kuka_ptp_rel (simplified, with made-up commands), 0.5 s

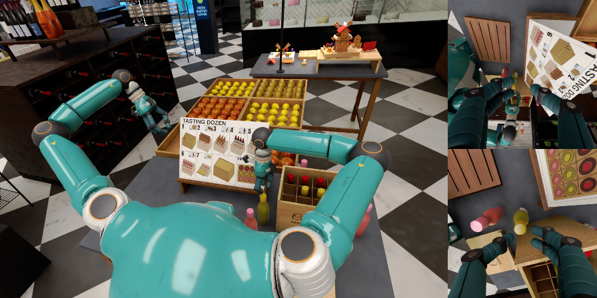R joints 95 51 -77 112 97 -86 95, 389 -90 224, -1 -1 -100, 97 -25 -1, 26, tips 0 -22 145, 12 21 146, -12 21 146. L joints 114 91 -90 87 -42 89 23, 436 316 426, 1 -49 -87, 100 1 1, 26, tips 0 22 146, 12 -21 147, -12 -21 147. Torso joints 485. Base. Camera -211 -205 902, 73 31 -61, 31 -94 -11

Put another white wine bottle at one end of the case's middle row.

R: PTP_REL {A1 -4.05, A2 -1.69, A3 -2.56, A4 1.06, A5 -5.42, A6 3.10, A7 1.79}
R: GRIP(34.1)
R: SET_thumb({thumb_x 0.0, thumb_y -4.7, thumb_z 0.0})
R: SET_index({index_x 0.0, index_y 3.9, index_z 0.1})
R: SET_middle({middle_x 0.0, middle_y 3.9, middle_z 0.1})
L: GRIP(25.9)
SET_base({forward 0.4, left 0.0, turn_left 0.00})
